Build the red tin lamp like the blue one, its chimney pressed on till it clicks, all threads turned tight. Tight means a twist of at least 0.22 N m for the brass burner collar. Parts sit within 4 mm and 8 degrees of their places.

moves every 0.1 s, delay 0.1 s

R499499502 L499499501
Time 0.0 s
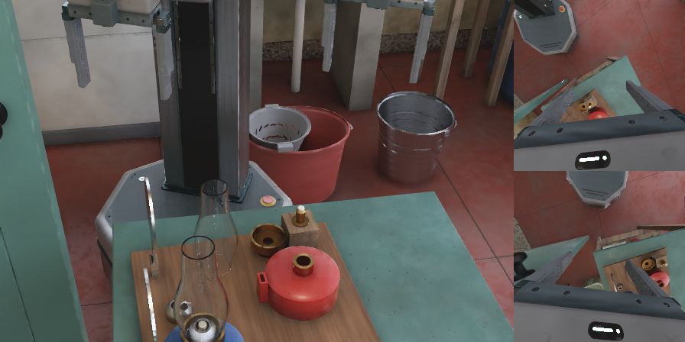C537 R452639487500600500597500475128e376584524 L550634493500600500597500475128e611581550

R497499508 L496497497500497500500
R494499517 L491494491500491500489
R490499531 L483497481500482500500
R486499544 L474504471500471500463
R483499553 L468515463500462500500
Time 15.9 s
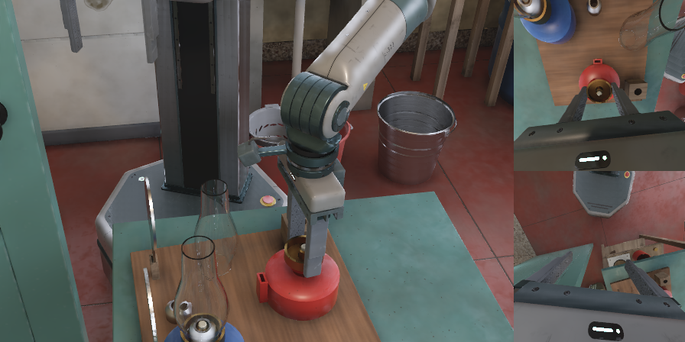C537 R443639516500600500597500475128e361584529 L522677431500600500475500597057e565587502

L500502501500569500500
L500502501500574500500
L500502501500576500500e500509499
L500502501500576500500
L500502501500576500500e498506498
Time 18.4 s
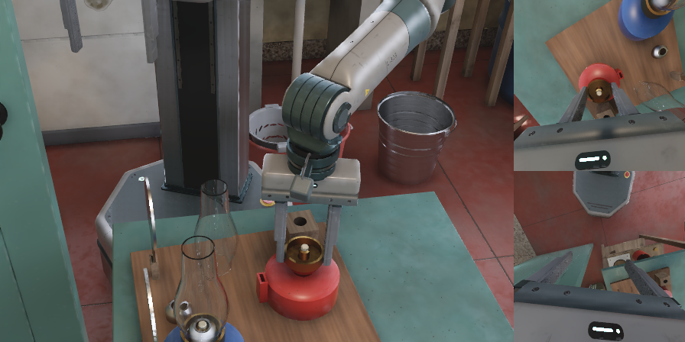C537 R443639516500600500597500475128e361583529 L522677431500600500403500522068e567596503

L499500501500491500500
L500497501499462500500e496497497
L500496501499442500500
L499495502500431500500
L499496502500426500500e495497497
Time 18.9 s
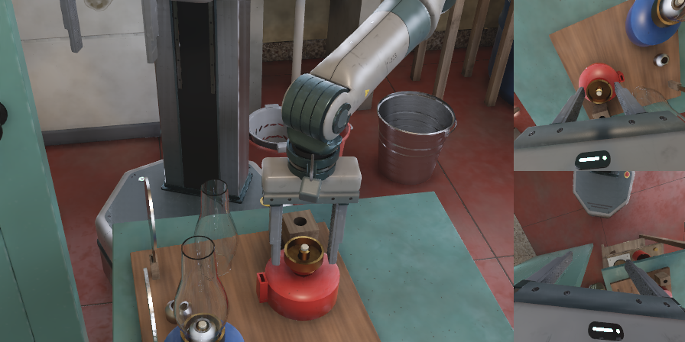C537 R443639516500600500597500475128e361583530 L522677431500600500403500477072e568596503

L499498502500424500500e495498497
L499499501500424500500
L500499501500424500500e495499497
L500498501500424500500
L500498501500424500500e494495497
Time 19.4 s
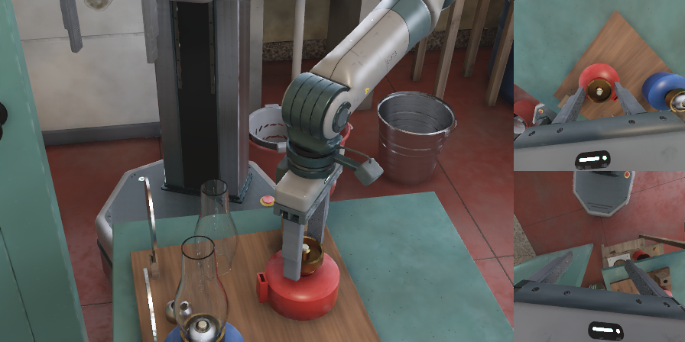C537 R443639516500600500597500475128e361584530 L522677431500600500462500408072e567595503

L499498501500423500500
L499498501500423500500
L499499502500423500500
L500499502500424500500e495497497
L500499502500424500500
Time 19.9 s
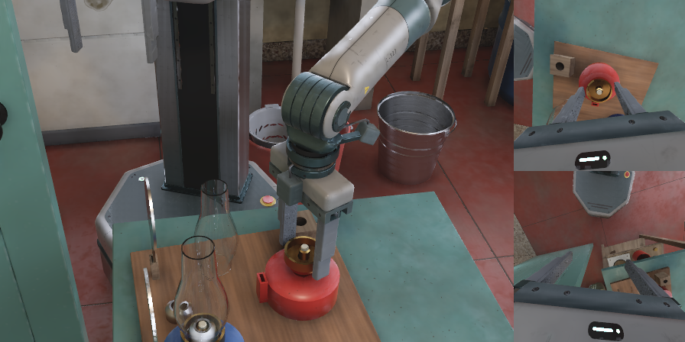C537 R443639516500600500597500475128e361584530 L522677431500600500563500422072e567593503

L499498501500424500500
L499498501500424500500e494497497
L499498501500424500500
L499499501500424500500e494495498
L499499502500426500500
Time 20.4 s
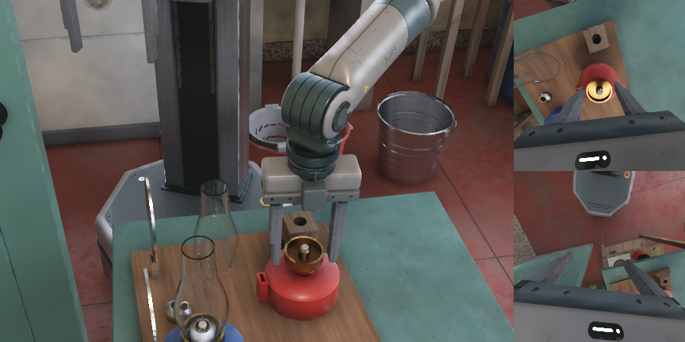C537 R443639516500600500597500475128e361584529 L522677431500600500596500527072e566591502

L499499502500437500500
L499498502500451500460
L499498501500470500460
L499498501500485500460
L500498501500494500490
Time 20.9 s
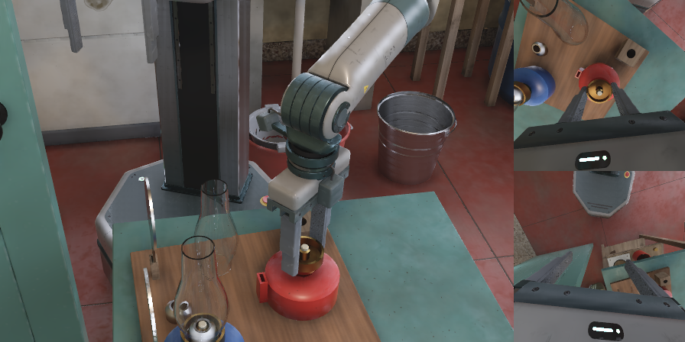C537 R443639516500600500597500475128e361584530 L522677431500600500562500579058e566590502

L500499501500501500490
L500500501500512500490e497501499
L499501501500527500500
L499502501500546500500e500514499
L499502501500561500500
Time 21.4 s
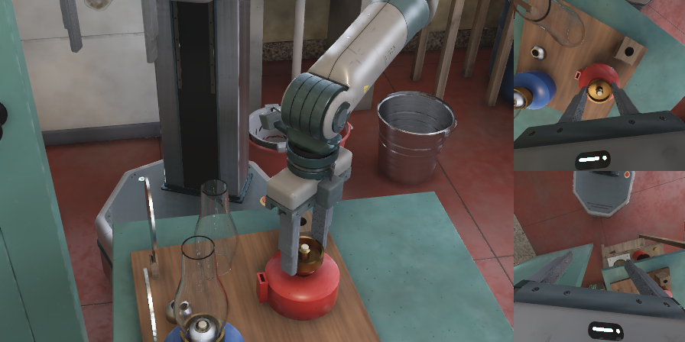C537 R443639516500600500597500475128e361583530 L522677431500600500572500569058e565590502

L500502501500571500500
L500502501500575500500e498509498
L500502501500576500500
L499502501500576500500
L499502501500577500500e499506500
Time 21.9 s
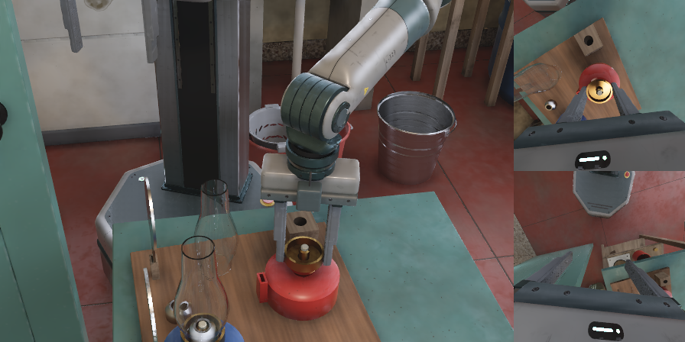C537 R443639516500600500597500475128e361584529 L522677431500600500598500479058e567594502

L499502501500577500500
L499502501500577500500e497505498
L499502501500577500500
L499502501500577500500
L499502502500577500500e498504499
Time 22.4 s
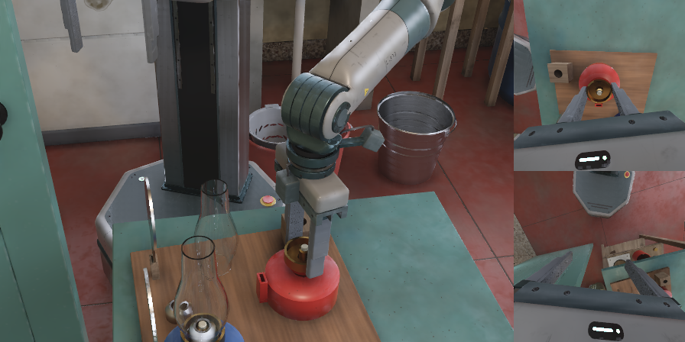C537 R443639516500600500597500475128e361584529 L522677431500600500529500404058e567595503

L499502502500577500500
L499502502500577500500
L499502502500577500500e497504498
L499501502500577500500
L499501502500577500500
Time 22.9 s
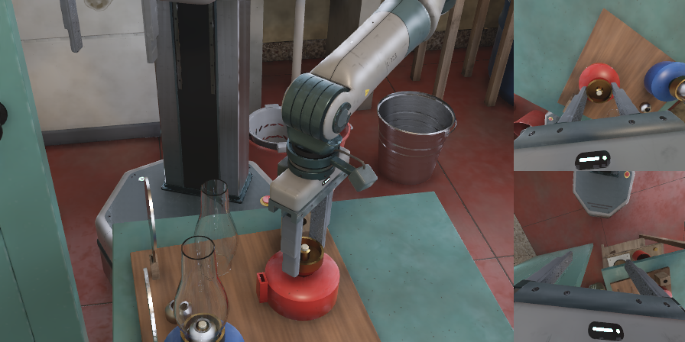C537 R443639516500600500597500475128e361584530 L522677431500600500423500436058e567597503

L499501502500577500500e497504498
L499501502500574500500
L499501502500563500500
L499501502500548500500
L499501502500529500500
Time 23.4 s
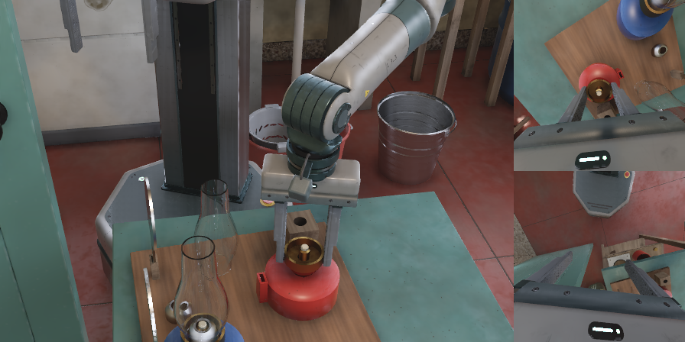C537 R443639516500600500597500475128e361584530 L522677431500600500403500524058e568598503

hold
hold
hold
hold
L499501502500489500514
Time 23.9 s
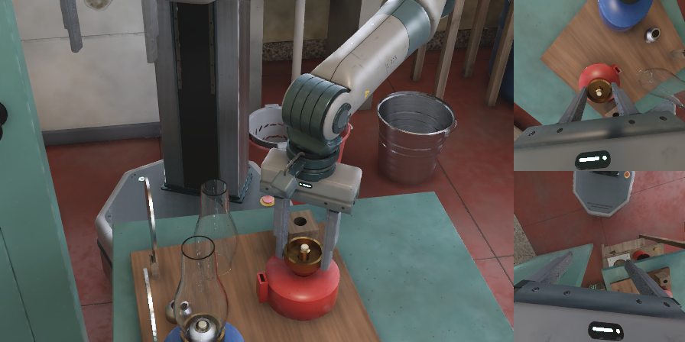C537 R443639516500600500597500475128e361584530 L522677431500600500407500536058e568598503

L499501502500476500500
L500500502500456500500e496499497
L500496501500441500500
L500495501500431500500
L499497502500427500500e496497498
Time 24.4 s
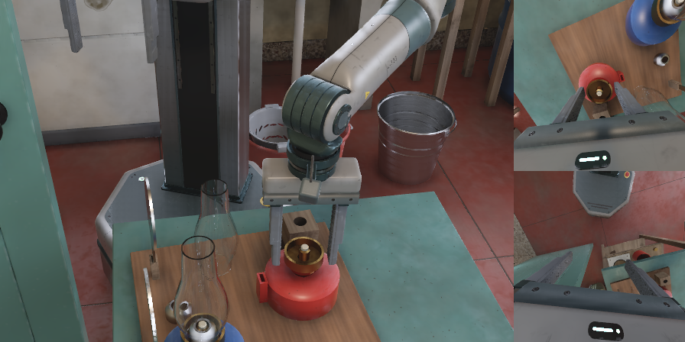C537 R443639516500600500597500475128e361583529 L522677431500600500402500478072e568598503

L499498502500425499500
L499498501500424499500
L499498501500424499500e495497498
L500498501499424500500
L500498501499425500500
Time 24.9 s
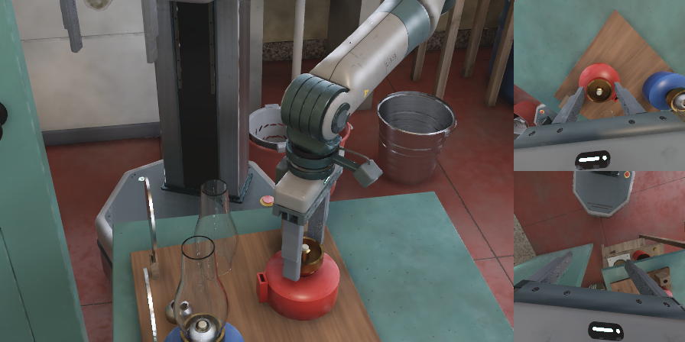C537 R443639515500600500597500475128e361583530 L522677431500600500471500404072e567596503

L500499502500425500500e496499498
L499499501500425500500
L499499501500424500500e494496497
L499498501500424500500
L500499502500424500500
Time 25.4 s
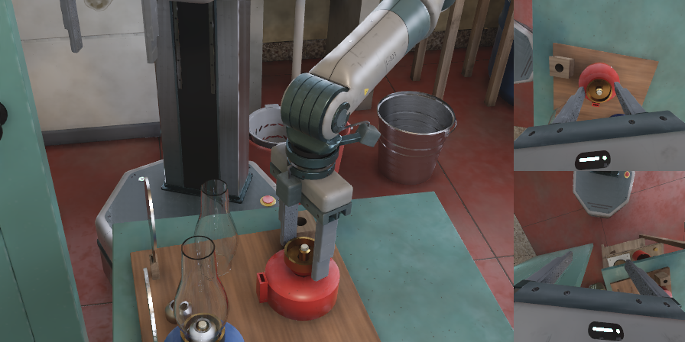C537 R443639515500600500597500475128e361583530 L522677431500600500568500427072e567595503

L500498502500424500500e496499498
L499499501500424500500
L499498501500425500500e494496497
L499498501500425500500
L499498502499425500500
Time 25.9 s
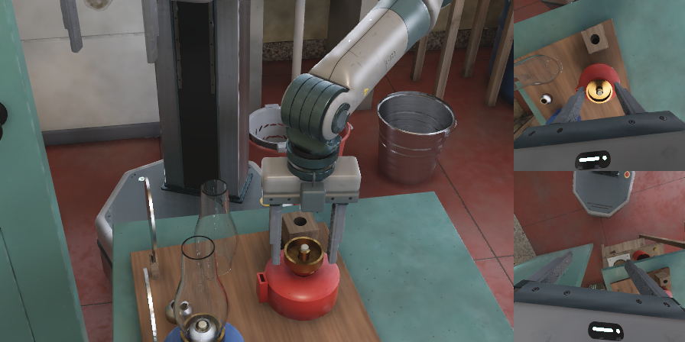C537 R443639516500600500597500475128e361583529 L522677431500600500599500513072e567594502

L499499502499424500500e496497498
L500499502500424500500
L500499501500424500500
L499498501500425500500e495495499
L499498501499425500500
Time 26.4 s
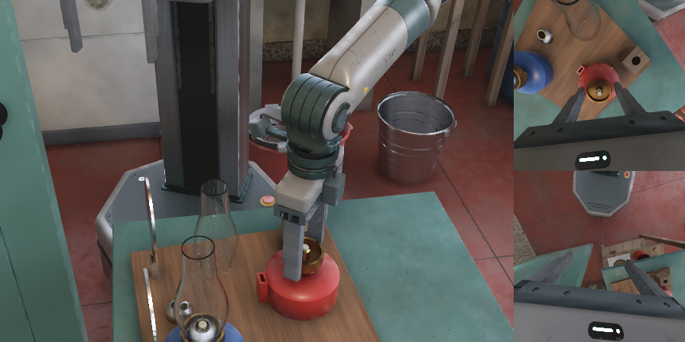C537 R443639516500600500597500475128e361584530 L522677431500600500527500596072e566592502

L499498501499425500500
L499498502500434500500
L500499502500446500460e495499497
L500499501500465500460
L499499501500481500460
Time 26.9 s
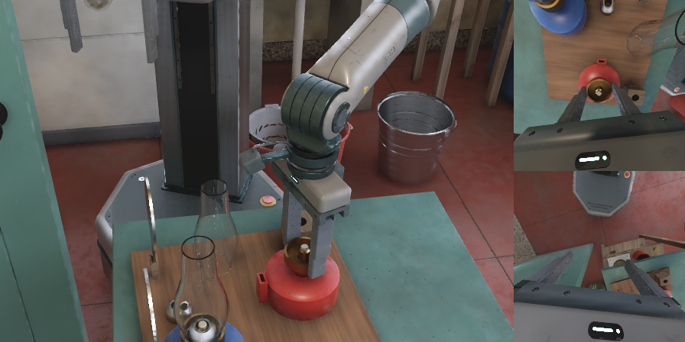C537 R443639516500600500597500475128e361584530 L522677431500600500449500586058e566591502

L499499501499493500490
L499499501500499500490
L499500501500509500490
L499501501500521500500
L499502501500540500500e497506498
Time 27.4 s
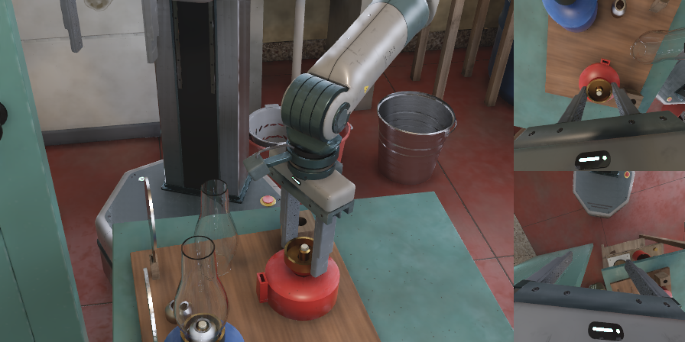C537 R443639516500600500597500475128e361583529 L522677431500600500444500583058e565590502

L499502501500556500500
L499502501500568500500e499506500
L499502501500574500500
L499502502500576500500e499507499
L499502502500576500500
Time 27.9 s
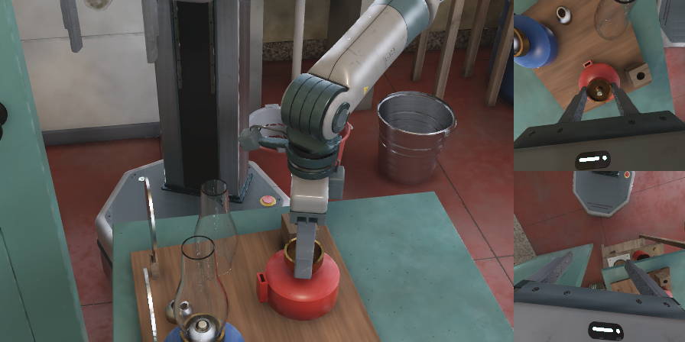C537 R443639516500600500597500475128e361584529 L522677431500600500521500598058e566592502

L499502502500576500500e498506498
L499502502500576500500
L499502502500577500500
L499502502500577500500e498507498
L499502502500577500500
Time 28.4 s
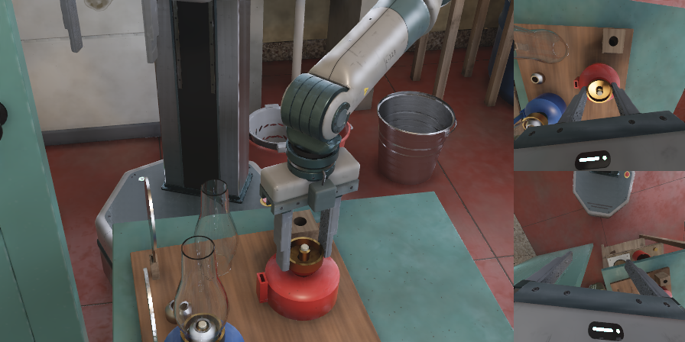C537 R443639516500600500597500475128e361583529 L522677431500600500598500520058e567594502

L499502502500576500500
L499502502500576500500e497504498
L499502502500576500500
L499502502500577500500
L499502502500577500500
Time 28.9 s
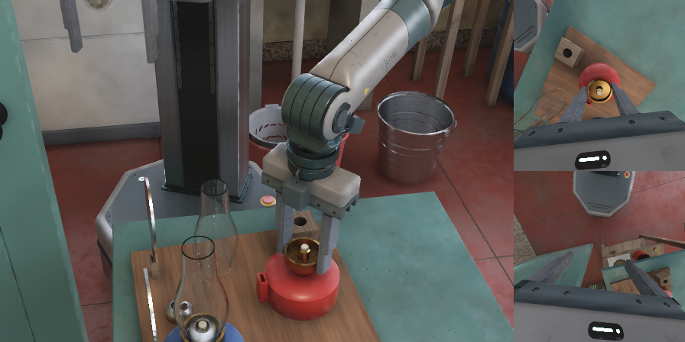C537 R443639516500600500597500475128e361584529 L522677431500600500574500432058e567595503

L500502502500577500500e497507497
L500502502500576499500
L500502502500576499500
L500502501500576499500e496504498
L500502501500577500500
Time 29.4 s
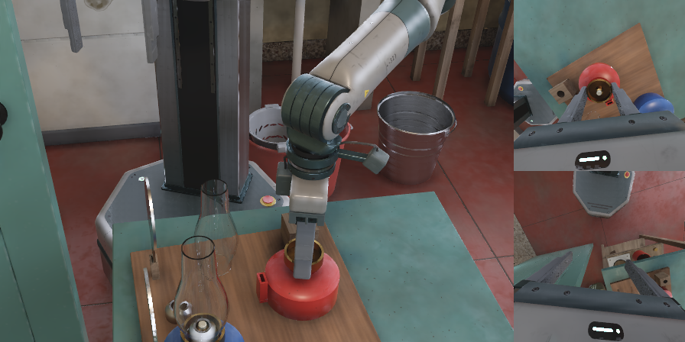C537 R443639516500600500597500475128e361583529 L522677431500600500477500403058e567596503

L499502501500577500500
L499502501500577500500e497503499
L499502501500576500500
L499502501500576500500
L500502501500569500500
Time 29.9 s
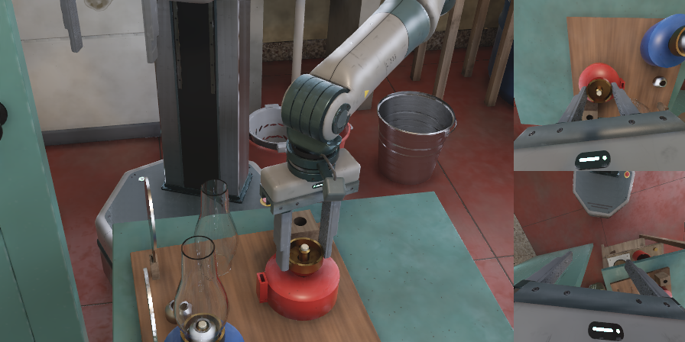C537 R443639516500600500597500475128e361584530 L522678431500600500402500482058e567597503

L500502501500557500500e496504497
L500502501500540500500
hold
hold
L499502501500504500500
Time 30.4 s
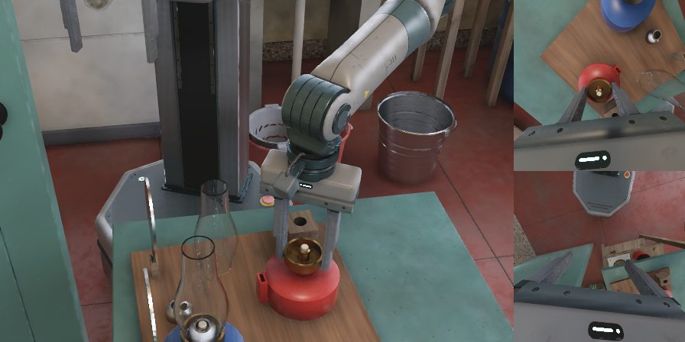C537 R443639516500600500597500475128e361584529 L522678431500600500406500535058e567598503

hold
hold
hold
L499499501500500500500
hold
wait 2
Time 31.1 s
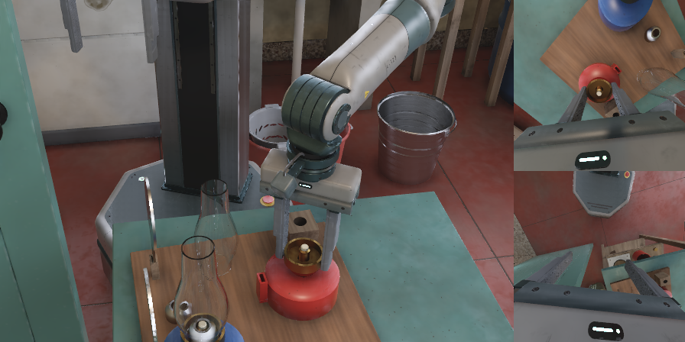C537 R443639516500600500597500475128e361584529 L522678431500600500407500536058e567598503

hold
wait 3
L499500501500489500514
L499501501500475500500
L500500502500456500500
L500497502500441500500e497497499
